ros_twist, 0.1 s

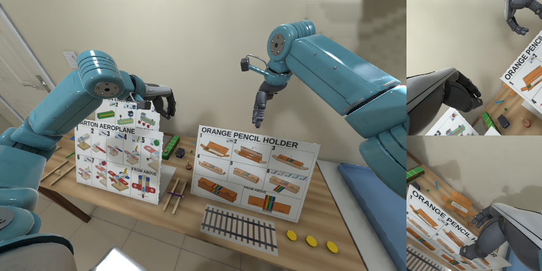R 572 29 323, -40 -4 -91, 91 10 -41, 60, tips 15 9 125, 21 84 126, 4 84 125. L 479 313 332, 26 -1 -97, -97 5 -26, 2, tips 15 -38 124, 21 -56 126, 4 -56 125. Base. Head 25 39. Camera 155 34 572, 70 32 -63, 42 -91 0

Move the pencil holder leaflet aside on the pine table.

right_twist: {linear: {x: 0.000, y: 0.000, z: 0.000}, angular: {x: 0.00, y: 0.00, z: 0.00}}
right_gripper: {position: 0.060}
right_thumb: {thumb_x: 0.000, thumb_y: 0.000, thumb_z: 0.000}
right_index: {index_x: 0.000, index_y: 0.000, index_z: 0.000}
right_middle: {middle_x: 0.000, middle_y: 0.000, middle_z: 0.000}
left_twist: {linear: {x: 0.000, y: 0.000, z: 0.000}, angular: {x: 0.00, y: 0.00, z: 0.00}}
left_gripper: {position: 0.003}
left_thumb: {thumb_x: 0.000, thumb_y: 0.000, thumb_z: 0.000}
left_index: {index_x: 0.000, index_y: 0.000, index_z: 0.000}
left_middle: {middle_x: 0.000, middle_y: 0.000, middle_z: 0.000}
cmd_vel: {linear: {x: 0.039, y: -0.089}, angular: {z: 0.07}}
head: {pan: 0.00, tilt: 0.00}
